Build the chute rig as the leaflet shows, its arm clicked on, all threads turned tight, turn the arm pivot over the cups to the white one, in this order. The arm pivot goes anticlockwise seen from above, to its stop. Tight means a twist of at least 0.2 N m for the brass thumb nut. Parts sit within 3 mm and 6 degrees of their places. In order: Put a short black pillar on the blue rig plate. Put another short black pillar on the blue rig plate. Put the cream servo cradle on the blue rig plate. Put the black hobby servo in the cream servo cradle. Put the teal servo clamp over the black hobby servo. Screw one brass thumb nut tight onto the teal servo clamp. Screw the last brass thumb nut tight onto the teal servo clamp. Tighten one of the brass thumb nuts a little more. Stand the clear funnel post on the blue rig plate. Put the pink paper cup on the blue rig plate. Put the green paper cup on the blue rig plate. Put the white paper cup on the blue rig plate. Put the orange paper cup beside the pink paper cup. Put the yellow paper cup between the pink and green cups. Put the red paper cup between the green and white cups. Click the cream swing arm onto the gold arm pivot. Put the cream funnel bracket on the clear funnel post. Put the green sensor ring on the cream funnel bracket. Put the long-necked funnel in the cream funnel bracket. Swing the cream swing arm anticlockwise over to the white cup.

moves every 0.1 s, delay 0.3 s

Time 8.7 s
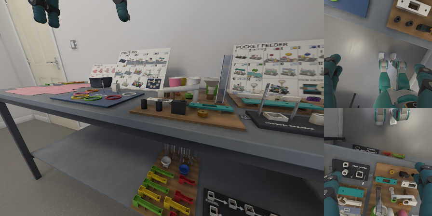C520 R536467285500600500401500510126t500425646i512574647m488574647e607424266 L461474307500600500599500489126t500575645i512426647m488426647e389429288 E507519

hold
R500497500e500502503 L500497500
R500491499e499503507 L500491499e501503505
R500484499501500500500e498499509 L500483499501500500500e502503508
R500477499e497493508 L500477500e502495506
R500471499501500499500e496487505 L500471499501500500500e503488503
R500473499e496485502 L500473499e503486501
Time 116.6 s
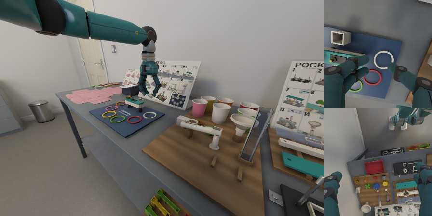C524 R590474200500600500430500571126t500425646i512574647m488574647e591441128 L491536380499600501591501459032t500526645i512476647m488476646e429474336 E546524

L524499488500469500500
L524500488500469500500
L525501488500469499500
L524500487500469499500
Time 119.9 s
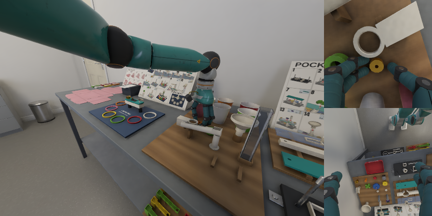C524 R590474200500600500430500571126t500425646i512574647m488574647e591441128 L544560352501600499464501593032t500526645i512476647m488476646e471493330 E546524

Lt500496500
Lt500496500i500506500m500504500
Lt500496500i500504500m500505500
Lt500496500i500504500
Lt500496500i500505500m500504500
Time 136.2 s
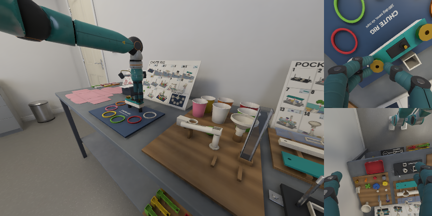C524 R590474200500600500430500571126t500425646i512574647m488574647e591441128 L474544384502600500501500600017t500518645i512484647m488484647e418477333 E546524

L500499500500555500500
L500499500500555501500
L500500500501555500500
L500500499501555500500
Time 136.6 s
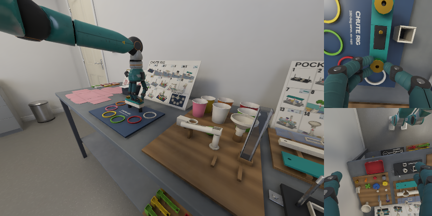C524 R590474199500600500430500571126t500425646i512574647m488574647e591441128 L474544384502600499575499566017t500518645i512484647m488484647e418477333 E546524

L500499499500554500500
L500499499500554500500
L500500499500555500500
L500500499500555500500
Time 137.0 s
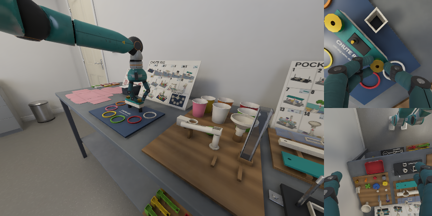C524 R590474200500600500430500571126t500425646i512574647m488574647e591441129 L474544383502600500599498489017t500518645i512484647m488484647e418477333 E546524

L500499499500555500500
L500500499500555500500
L500500499500555500500
L499500499500554500500
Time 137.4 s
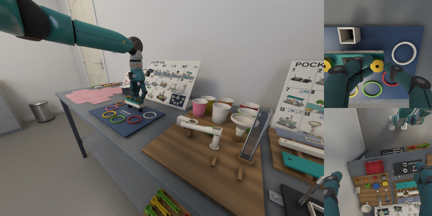C524 R590474200500600500430500571126t500425646i512574647m488574647e591441128 L474544383502600499559498419017t500518645i512484647m488484647e418476333 E546524

L499500500500554500500
L499500500500553500500
L499499499500546500500
L499499499500535500500
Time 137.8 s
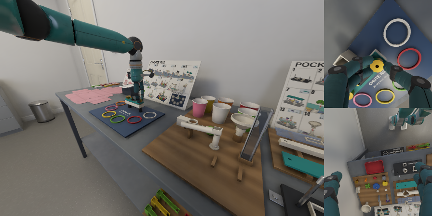C524 R590474199500600500430500571126t500425646i512574647m488574647e591441128 L474544383502600499480499402017t500518645i512484647m488484647e418476333 E546524

L500500499500520500500
hold
hold
Lt500492497i500506498m500506498
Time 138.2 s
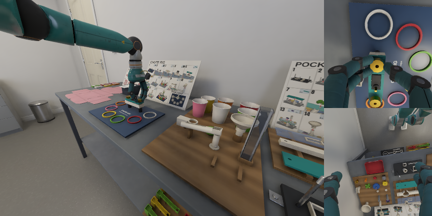C524 R590474200500600500430500571126t500425646i512574647m488574647e591441128 L474544383502600499433501426017t500518645i512484647m488484647e418476333 E546524

Lt500497499i500502499m500502499
Lt500501500i500499500m500499500
Lt500502500i500498500m500498500
Lt500504500i500497500m500497500
L500500500t500505500i500496500m500496500
Lt500503500i500496500m500495500
Lt500502500m500497500
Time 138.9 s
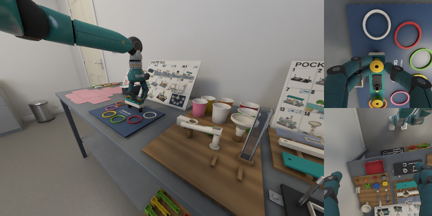C524 R590474200500600500430500571126t500425646i512574647m488574647e591441128 L474544383502600499433501426022t500520645i512481647m488481647e418476333 E546524

L500499500500498500500
L500498500500486500500
L500497500500472500500
L500497500500459500500
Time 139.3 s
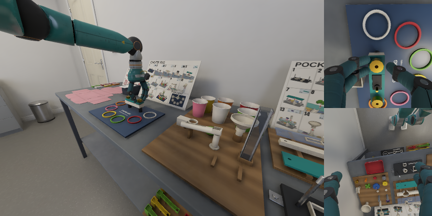C524 R590474200500600500430500571126t500425646i512574647m488574647e591441129 L474544383502600499434500425029t500523645i512478647m488477647e418476333 E546524

L501498500500450500500
L501499500500446500500
L501500500500446500500
L501500500500446500500
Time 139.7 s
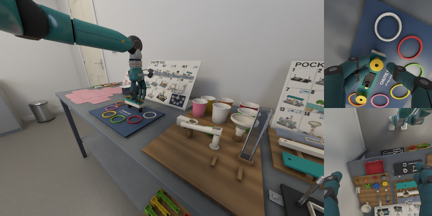C524 R590474200500600500430500571126t500425646i512574647m488574647e591441129 L474543383502600499486499401029t500523645i512478647m488477647e418476333 E546524

L501500500500445500500
L501500501500445500500
L500500501500445499500
L500500501500446499500
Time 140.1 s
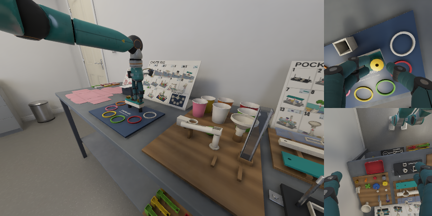C524 R590474200500600500430500571126t500425646i512574647m488574647e591441129 L474543383502600500564498423029t500523645i512477647m488477647e418476333 E546524

L500500501499446500500
L500500501499445500500e502497501
L500500500500445500500
L500500500500445500500
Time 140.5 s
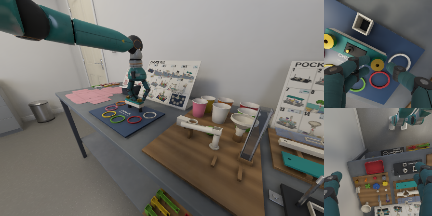C524 R590474199500600500430500571126t500425646i512574647m488574647e591441128 L474543383502600499600498495029t500523645i512477647m488477647e418477333 E546524

L500500501500446500500
L499500501500446500500
L499500501500445500500
L499500501500445500500
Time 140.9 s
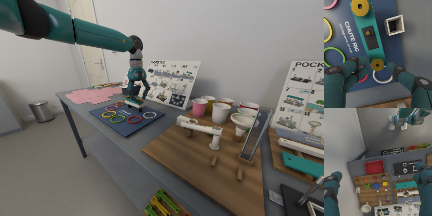C524 R590474199500600500430500571126t500425646i512574647m488574647e591441129 L474543384502600500571499571029t500523645i512477647m488477647e418476333 E546524

L500500500500445500500
L499500500500446500500
L499500500500446500500
L499500500500445500500
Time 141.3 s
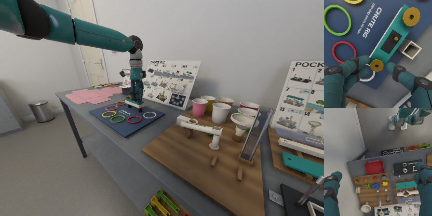C524 R590474200500600500430500571126t500425646i512574647m488574647e591441129 L474543384501600500494500600029t500523645i512477647m488477647e418476333 E546524

L499500499499445499500
L499500499499446499500
L500500499500446500500
L500501499500445500500
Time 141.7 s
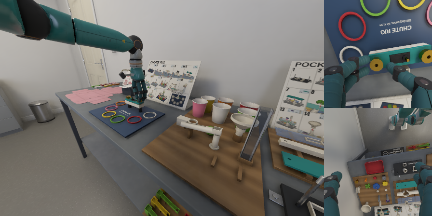C524 R590474200500600500430500571126t500425646i512574647m488574647e591441129 L474543384502600500422502563029t500523645i512477647m488477647e418476333 E546524

L500502499500447500500
L500502499500455500500
L500503499499465500500
L500502500499480500500
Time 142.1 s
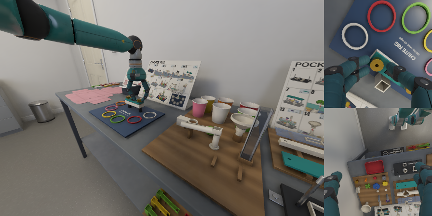C524 R590474200500600500430500571126t500425646i512574647m488574647e591441129 L473543383501600500401501486029t500523645i512477647m488477647e418476333 E546524

hold
hold
hold
Lt500495500i500506499m500506499
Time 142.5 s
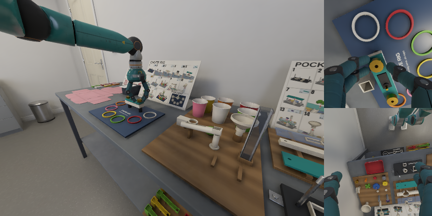C524 R590474200500600500430500571126t500425646i512574647m488574647e591441129 L473544383501600499411501454029t500523645i512477647m488477647e418477333 E546524

hold
Li500506500m500506500
Lt500495500i500502500m500505500
Lt500495500i500499500m500505500
Lt500499500i500502500m500501500
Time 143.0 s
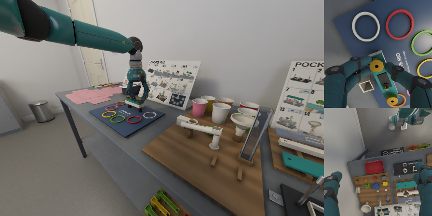C524 R590474200500600500430500571126t500425646i512574647m488574647e591441129 L474544383501600499411501455020t500519645i512482647m488482646e418477333 E546524

Lt500497498i500505498m500503498
Lt500494497i500509497m500506497
L500501500501507500500t500493497
L500500500501520500500i500507498
L499500500500534500500t500493498
L500500501500546500500
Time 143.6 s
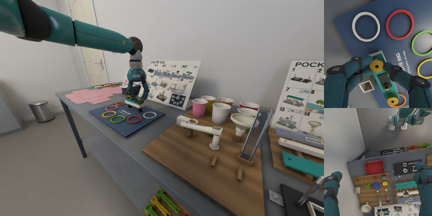C524 R590474200500600500430500571126t500425646i512574647m488574647e591441129 L474544383501600499409501459016t500517645i512484646m488484646e418477333 E546524

L500500501500553500500m500506498
L500500501500555500500t500492497i500507498
L500500501500555500500t500491497i500508498m500507498
L500500500500554500500m500508498
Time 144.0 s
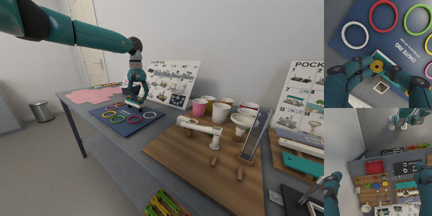C524 R590474199500600500430500571126t500425646i512574647m488574647e591441128 L473544383502600500402502522016t500517645i512484646m488484646e418477333 E546524

L501500500500554500500
L501500500501555500500t500491496
L501500500501555500500
L501500500500555500500
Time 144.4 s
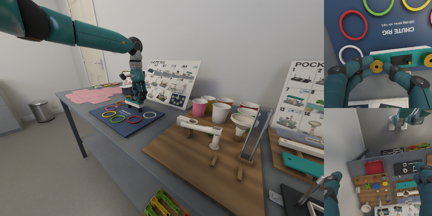C524 R590474200500600500430500571126t500425646i512574647m488574647e591441128 L474544384502600499450502587015t500517645i512484647m488484646e418477333 E546524

L501500500500555500500
L501500500500555500500
L500500499501554500500
L500500499501554500500
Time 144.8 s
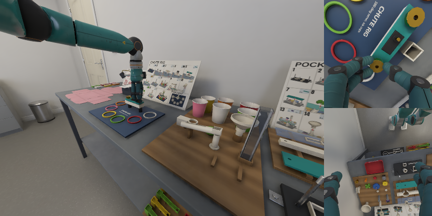C524 R590474200500600500430500571126t500425646i512574647m488574647e591441129 L474544384502600499532500595015t500517645i512484647m488485646e419477333 E546524

L500500499500555500500
L500500499500555500500
L500500499501555500500
L500500499501555500500
